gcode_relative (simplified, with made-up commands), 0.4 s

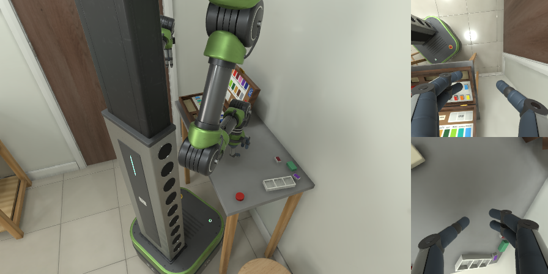R 248 -214 865, 39 -12 -91, 92 1 39, 35, tips 0 -26 145, 12 25 146, -12 25 146. L 399 394 1042, 0 0 -100, 66 75 0, 59, tips 0 39 146, 12 -38 147, -12 -37 147. Base. Camera -489 -590 1700, 57 46 -68, 64 -77 2

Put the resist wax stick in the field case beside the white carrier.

T1 G91 G1 X-33.9 Y35.3 Z1.8 A9.1 B8.5 C-21.7 S34.4
T2 G91 G1 X-0.4 Y0.0 Z0.1 A0.0 B0.0 C0.0 S59.6
